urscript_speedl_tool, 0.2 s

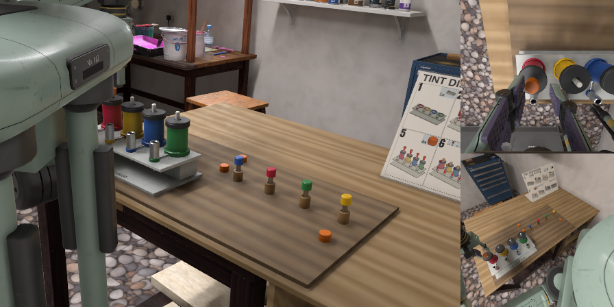R -282 283 1231, 0 100 0, 77 0 -64, 36. Base. Camera 498, 2 36 93, 100 -6 0

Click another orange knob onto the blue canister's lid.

speedl(in_tool([0.099, 0.147, -0.023, 0.00, 0.00, 0.00]), a=5)
rq_move(178)
set_base([0.000, 0.000, 0.00])
